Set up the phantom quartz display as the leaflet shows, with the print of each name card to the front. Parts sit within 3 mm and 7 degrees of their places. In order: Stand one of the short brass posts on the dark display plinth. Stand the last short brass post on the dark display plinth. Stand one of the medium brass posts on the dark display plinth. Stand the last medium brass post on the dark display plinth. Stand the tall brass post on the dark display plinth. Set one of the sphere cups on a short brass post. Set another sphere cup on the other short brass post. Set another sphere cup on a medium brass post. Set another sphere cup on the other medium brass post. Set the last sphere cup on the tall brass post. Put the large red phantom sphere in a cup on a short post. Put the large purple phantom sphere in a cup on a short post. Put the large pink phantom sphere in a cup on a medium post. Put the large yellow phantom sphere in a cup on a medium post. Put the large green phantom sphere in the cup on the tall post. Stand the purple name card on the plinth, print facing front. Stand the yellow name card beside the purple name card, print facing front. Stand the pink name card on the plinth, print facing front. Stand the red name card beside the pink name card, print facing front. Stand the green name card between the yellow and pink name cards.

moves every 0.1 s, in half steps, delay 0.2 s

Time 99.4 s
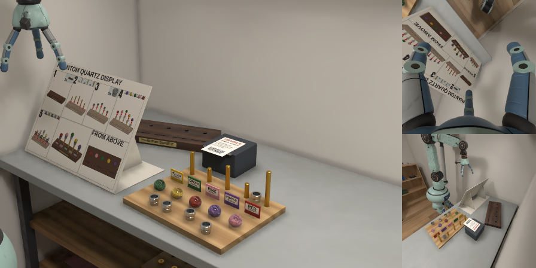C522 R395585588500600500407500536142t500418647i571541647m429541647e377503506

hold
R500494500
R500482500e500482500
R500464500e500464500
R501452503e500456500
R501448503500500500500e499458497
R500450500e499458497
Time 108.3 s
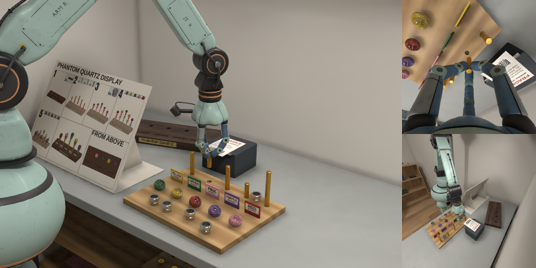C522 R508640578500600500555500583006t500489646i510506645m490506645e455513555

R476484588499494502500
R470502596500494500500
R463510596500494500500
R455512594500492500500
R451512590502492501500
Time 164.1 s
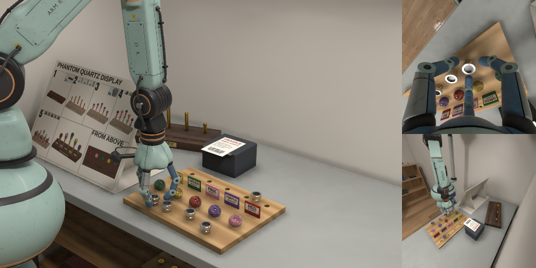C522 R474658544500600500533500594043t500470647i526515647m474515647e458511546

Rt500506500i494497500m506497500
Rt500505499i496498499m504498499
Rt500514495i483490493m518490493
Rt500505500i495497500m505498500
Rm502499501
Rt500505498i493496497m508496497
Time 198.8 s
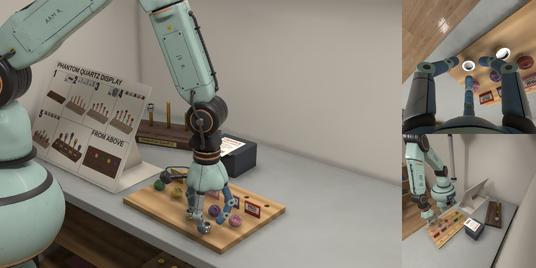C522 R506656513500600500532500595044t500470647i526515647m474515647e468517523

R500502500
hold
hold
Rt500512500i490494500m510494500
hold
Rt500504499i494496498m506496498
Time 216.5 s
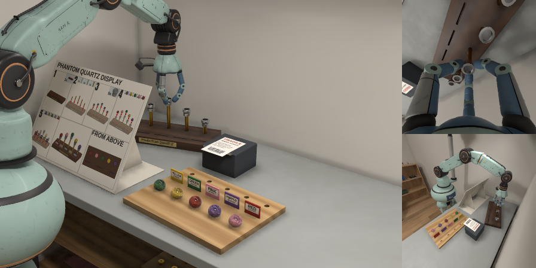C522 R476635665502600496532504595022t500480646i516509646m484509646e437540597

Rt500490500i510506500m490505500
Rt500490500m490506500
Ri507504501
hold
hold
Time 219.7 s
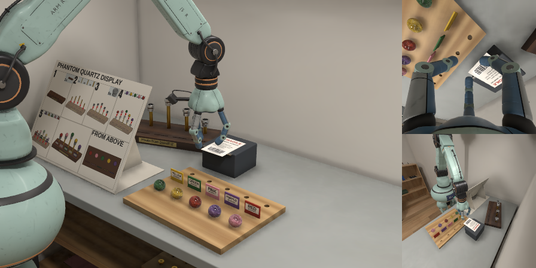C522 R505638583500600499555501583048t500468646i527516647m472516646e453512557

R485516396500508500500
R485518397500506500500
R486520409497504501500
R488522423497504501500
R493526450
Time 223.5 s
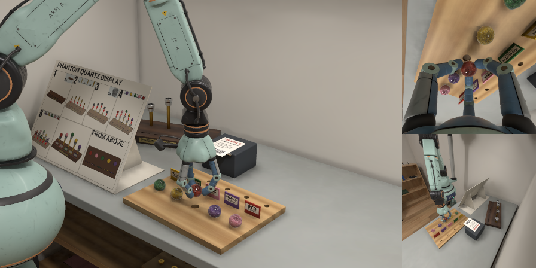C522 R500651544500600500562500578025t500479645i518510645m482510645e461513541

R510472596502494501500t500520490i475485484m524486485
R506484603502494501500
R503490606500494500500m525486484
R498490607500494500500
R489490608502492501500
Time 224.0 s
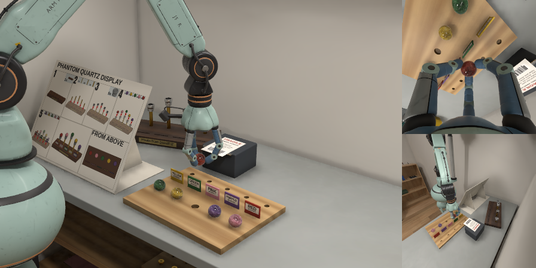C522 R502642568500600500558500582025t500479645i518510645m482510645e454509550

R481490604502492501500
R472492602502492501500
R462490599502492501500
R455490594502492501500
R449490593502490501500
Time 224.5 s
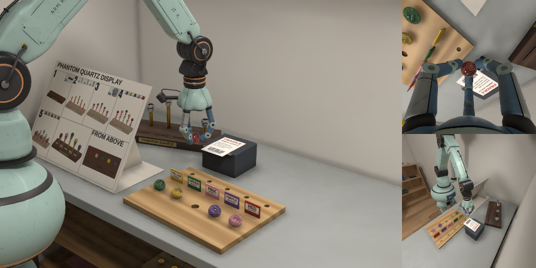C522 R497639597500600499552501586025t500479645i518510645m482510645e450513563

R444490591500490500500
R440490589501492498500
R438490588502492501500
R439490586502492501500
R440490589502492501500
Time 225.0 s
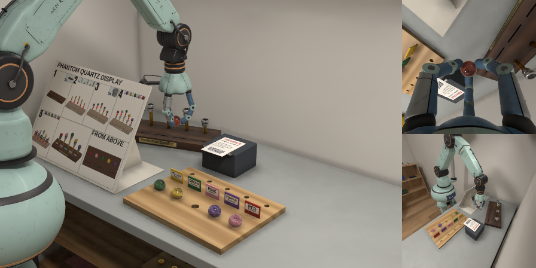C522 R482636622501600499544500590025t500479645i518510645m482510645e442514574

R438490588502492501500
R439492586500492500500
R439490586500494500500
R439490586502494501500
R439492586502494501500
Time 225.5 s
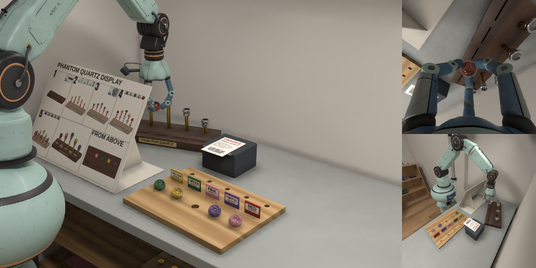C522 R465634647500600499538501593025t500479645i518510645m482510645e434519585

R438496588502494501500
R441502583502494501500
R453514566
R463528551502498501500
R480540528
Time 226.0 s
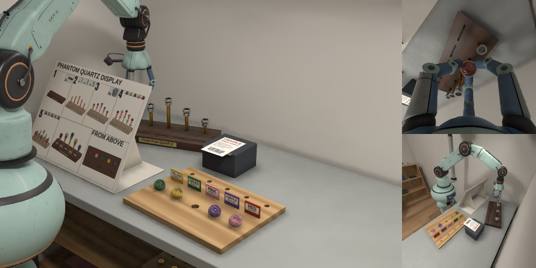C522 R449633670500600500533500595025t500479645i518510645m482510645e426529596

R493542510
R499526502
hold
hold
hold
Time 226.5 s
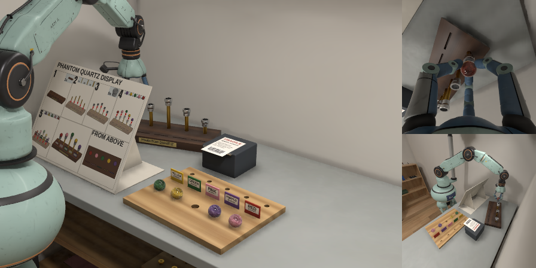C522 R445641675500600500532500595025t500479645i518510645m482510645e424538602

R502506501
R501514503
R499514502
R500510500
R500508500
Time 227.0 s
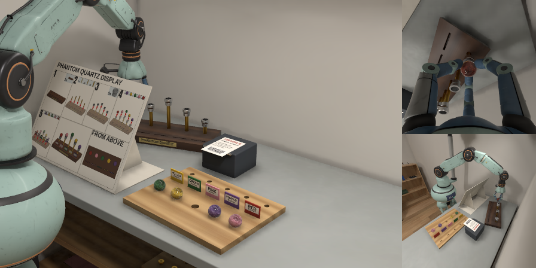C522 R446643676500600500532500595025t500479645i518510645m482510645e424539603

R500510500
hold
hold
hold
Rt500510496i487492494m513492494
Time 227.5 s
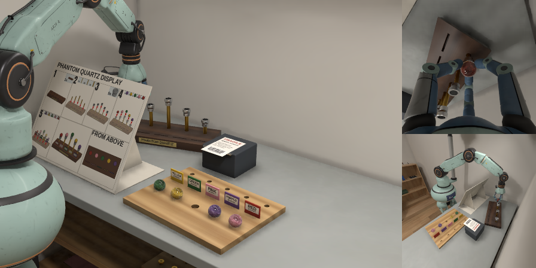C522 R446645676500600500532500595025t500479645i518510645m482510645e424540603

Rt500501500i499500500m501500500
Rt500498500i502501500m498501500
Rt500496500i503502500m497502500
Rt500493500i506504500m494504500
Rt500492501i507504501m493504501
Rt500495501
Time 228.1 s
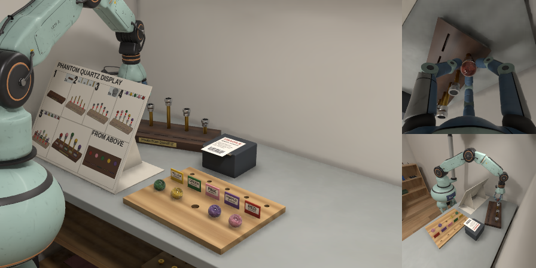C522 R445645676500600500532500595031t500476646i520511646m480511645e424540603

hold
hold
R500498500i501501500
R500496500
R500494500
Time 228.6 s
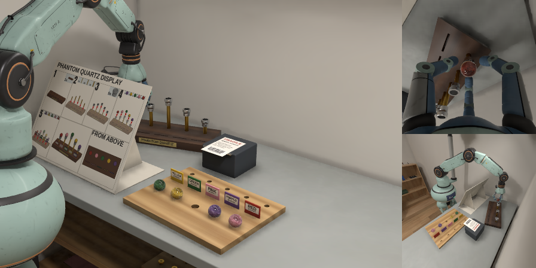C522 R445645676500600500532500595046t500469647i527515647m473515646e424540603

R500482500
R500462500
R505450494
R515450483
R532462464
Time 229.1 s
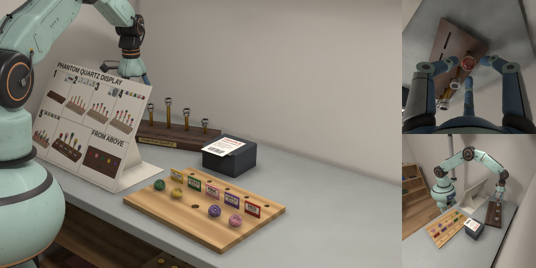C522 R446639676500600501532500595047t500469647i528516647m473515646e424538602

R549478444
R562492430
R568500422
R569506420498500499500
R569508420
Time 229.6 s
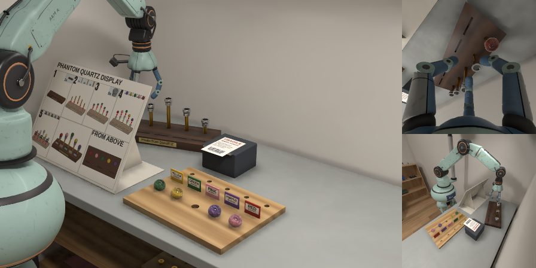C522 R458632661500600501532499595047t500469647i528516647m473515646e428526594

R570510418
R570508418
R570508418
R570508418
R565510416
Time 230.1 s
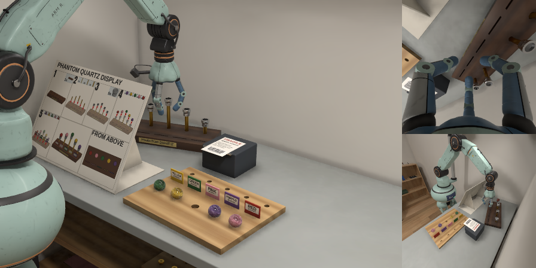C522 R477634639500600500532500595047t500469647i528516647m473515646e437520583

R561510414
R556508409
R551508407
R544508403
R539510399
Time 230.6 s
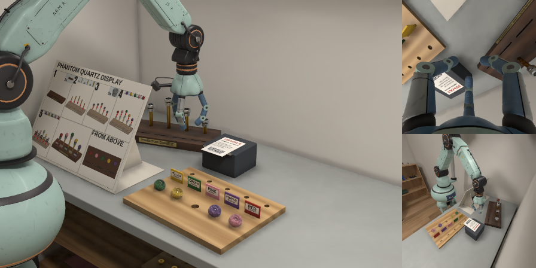C522 R493637614500600501532499595047t500469647i528516647m473515646e446516572

R533510398
R529510397
R524508398
R519508396
R517508395
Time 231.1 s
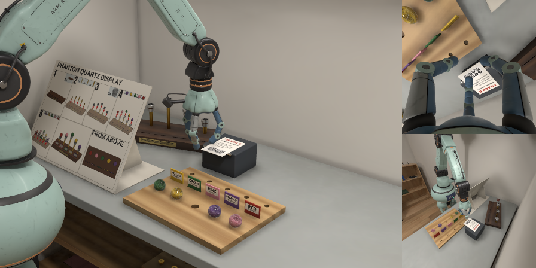C522 R503640586500600501532499595047t500469647i528516647m473515646e452513560

R517508395
R517508395
R517508395
R516510397
R517512399
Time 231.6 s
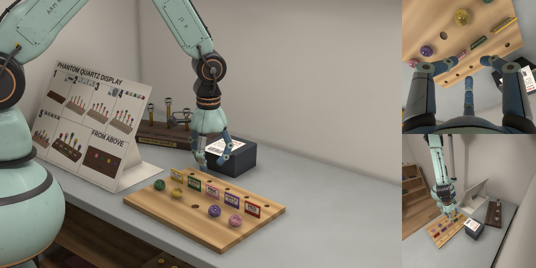C522 R507642557500600501532499595047t500469647i528516647m473515646e456510547

R516514406
R512518424
R506522450
R503530475
R502528492
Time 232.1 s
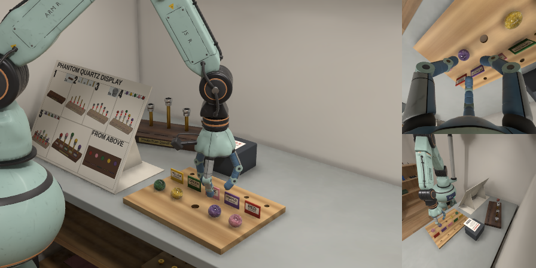C522 R511646533500600501532499595047t500469647i528516647m473515646e462512535

hold
R500502500
hold
hold
hold
R499514502
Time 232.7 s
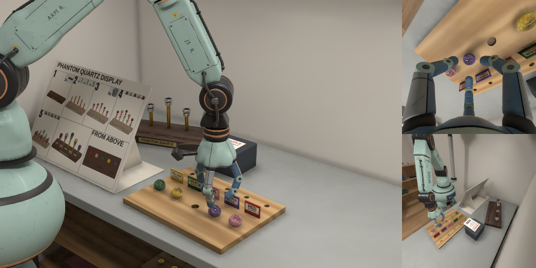C522 R511650531500600500532500595047t500469647i528516647m473515646e465515533

R499528502
R502534501
R500534500
R500528500
R500522500
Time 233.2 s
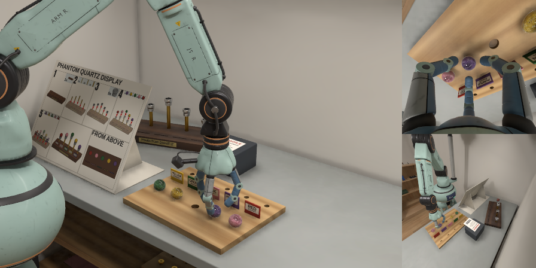C522 R511656531500600500532500595047t500469647i528516647m473515646e468518534

R500512500
hold
hold
Rt500506500i495497500m504498500
Rt500503499i496498499m503498499
Rt500513495i483490493m516491493
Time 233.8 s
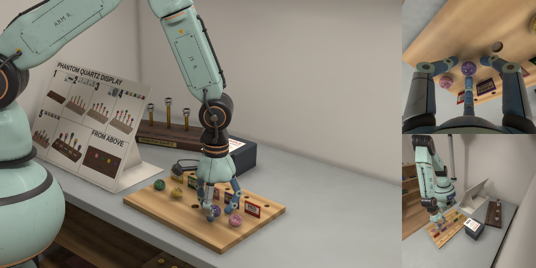C522 R511660531500600500532500595047t500469647i528516647m473515646e470522534

Rt500505500i496498500m503498500
Rt500501502i499499502m500500502
Rt500505498i493496497m507496498
Rt500518491i477487486m523487487
Rt500525487i470482480m530483480
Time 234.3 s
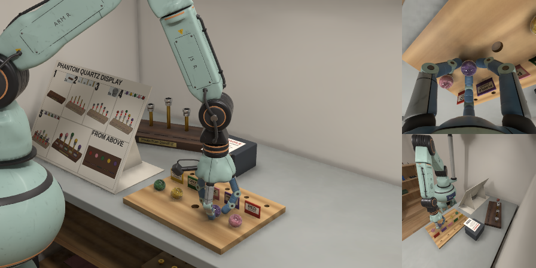C522 R511660531500600500532500595031t500476647i520512646m479512646e470521534

R500498500i472484482m528484482
R500486500i472484481m528484481
R499468502
R498450513i472483481
R500436529i472483482m528484482
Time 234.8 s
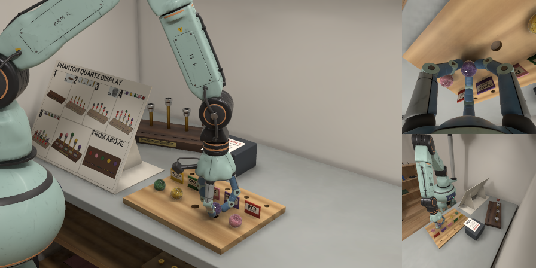C522 R511658531500600500532500595025t500479645i517510644m482510644e469521534

R498440555
R496452578
R497468594
R496480602
R496486607t500521489i473484482m527484482
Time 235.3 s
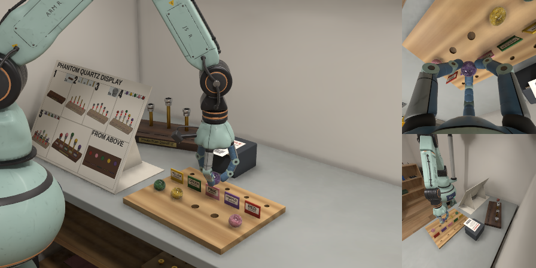C522 R510643545500600500532500595025t500479645i517510645m482510645e460511539

R495488604
R495490604t500521490i474485483m526485483
R495490604
R495490604
R494488606
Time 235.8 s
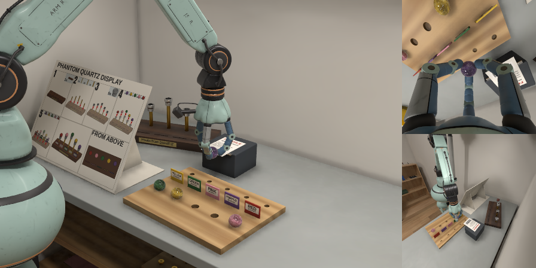C522 R509640574500600499532500595025t500479645i517510645m482510645e456512552

R494488606t500520490i475485484m525485484
R495490604i476485484
R495490604t500519490i476486485m524486485
R496488607
R494490606
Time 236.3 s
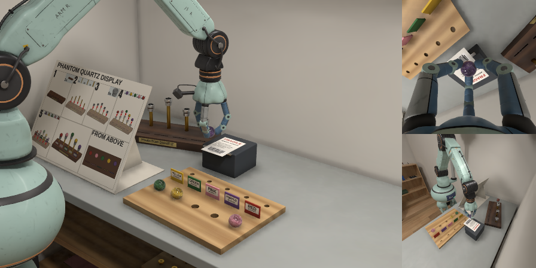C522 R508636603500600499532500595025t500479645i518510645m482510645e454518565

R494490606
R495490604
R497490605
R496494602
R496500598
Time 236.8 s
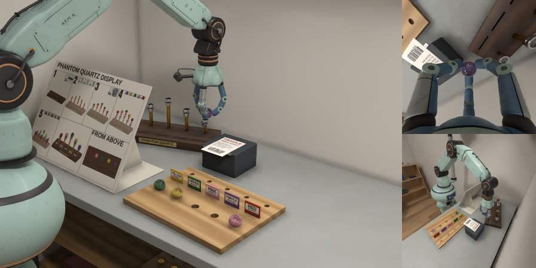C522 R507633632500600499532501595025t500479645i518510645m482510645e453529578

R495516580
R497530558
R500538533
R500538513
R501524503
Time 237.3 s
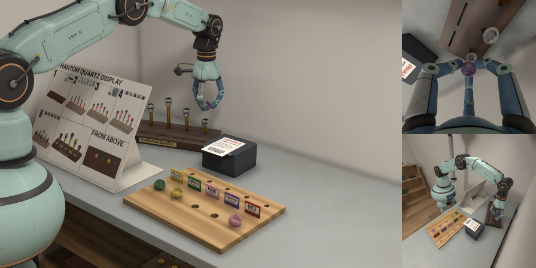C522 R506637654500600499532501595025t500479645i518510645m482510645e453549590

R500508500
hold
hold
R499508497
R499516497
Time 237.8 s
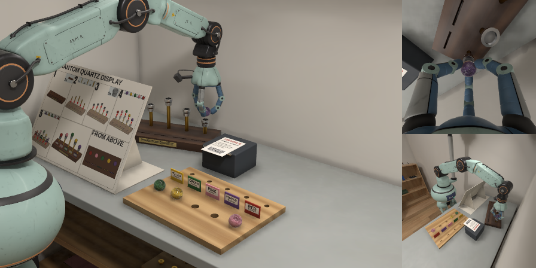C522 R506641655500600500532500595025t500479645i518510645m482510645e454553591

R498516499
R500512500
R500508500
R500508500
hold
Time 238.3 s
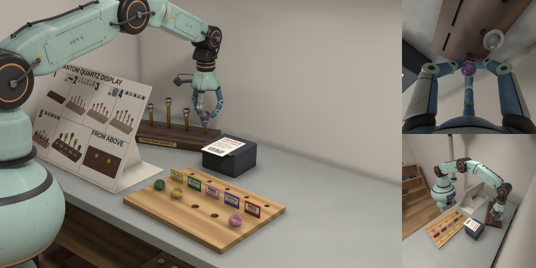C522 R506645655500600500532500595025t500479645i518510645m482510645e454554591

hold
Rt500510496i487492494m513492494
Rt500499500i499500500m501500500
Rt500498500i502501500m498501500
Rt500496500i503502500m497502500
Rt500493500i507504500m494504500
Rt500493501i508505501m493504501
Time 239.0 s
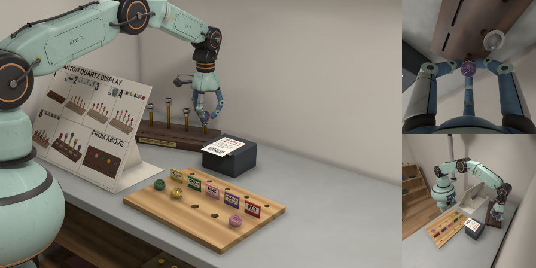C522 R506645655500600500532500595030t500476645i519511645m480511645e454555592

hold
Ri503502501
hold
R500498500t500499500
R500496500
R500494500
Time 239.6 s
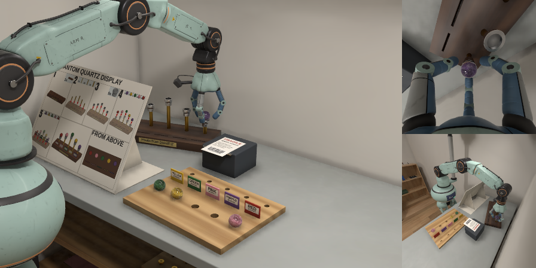C522 R506646655500600500532500595046t500469646i527516647m473515646e454555592

R500482500
R500466500
R502460492
R502468481
R505478462
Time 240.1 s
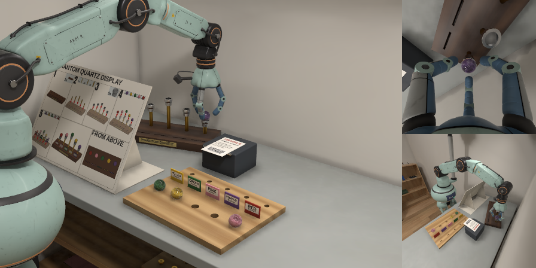C522 R506641655500600500532500595047t500468646i528516647m473515646e454552591

R510488438
R511496417
R513502402
R513506398
R514506396
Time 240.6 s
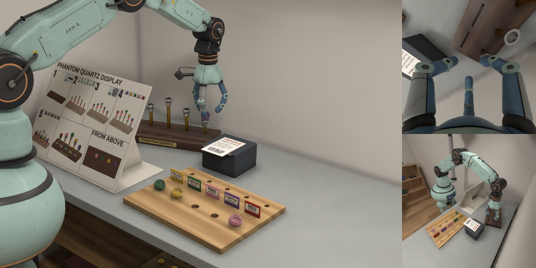C522 R508636641500600500532499595047t500468646i528516647m473515646e454538584

R513506398
R514506396
R516506397
R515506394
R515506394
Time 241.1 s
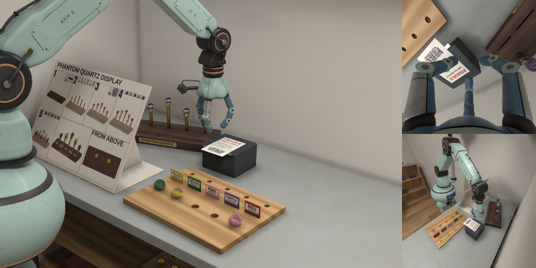C522 R511638612500600501532499595047t500468646i528516647m473515646e456524570

R513506398
R513506398
R514506396
R514508396
R514508396
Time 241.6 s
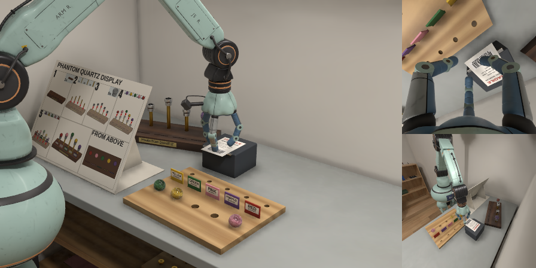C522 R515640584500600501532499595047t500468646i528516647m473515646e458517557

R514506396
R514506396
R514508396
R514508396
R514508396
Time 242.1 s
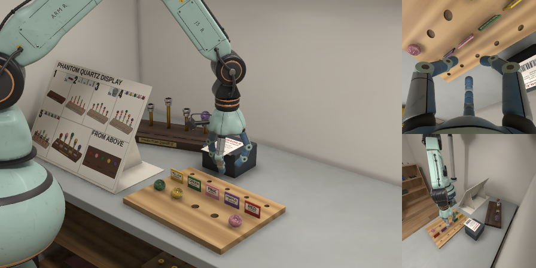C522 R518642555500600501532499595047t500468646i528516647m473515646e462515544

R512508400
R512512410
R509516429
R505522452
R503530475
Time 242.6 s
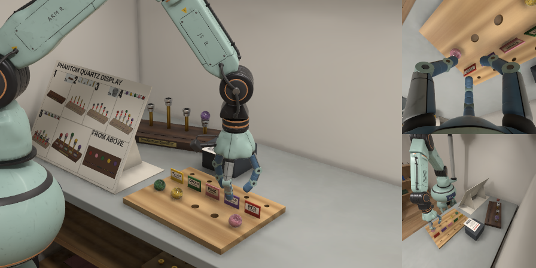C522 R522644527500600501532499595047t500468646i528516647m473515646e466516530

R502526492
hold
R499502502
hold
R500500500
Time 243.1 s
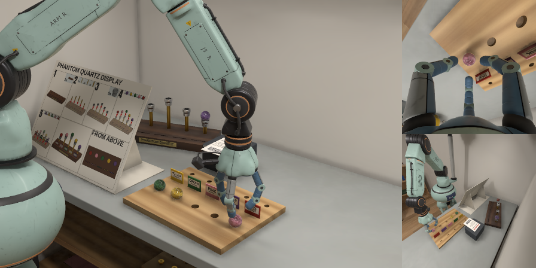C522 R523650520500600500532500595047t500468646i528516647m473515646e470520527

hold
hold
R502514501
R502528501
R502534501
R502532501
